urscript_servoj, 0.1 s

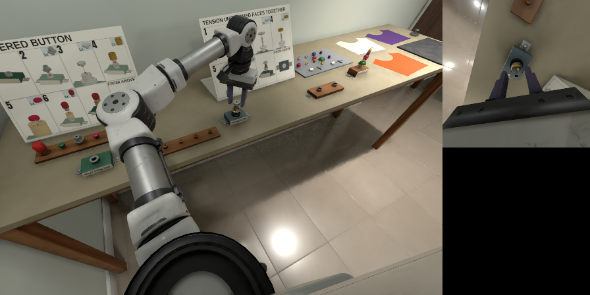R joints -20 96 79 84 85 101 154, 767 -215 940, 0 -1 -100, 63 78 -1, 36. Torso joints 564. Base. Camera 244 -20 1351, 62 -16 -77, -26 -97 0
servoj([-0.3540, 1.6759, 1.3793, 1.4713, 1.4777, 1.7658, 2.6808])
rq_move(172)
set_torso([0.564])
set_base([0.000, 0.000, 0.0000])

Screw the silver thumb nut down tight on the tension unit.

servoj([-0.3522, 1.7125, 1.3810, 1.4573, 1.4436, 1.7685, 2.6856])
rq_move(151)
set_torso([0.563])
set_base([0.000, 0.000, -0.0001])
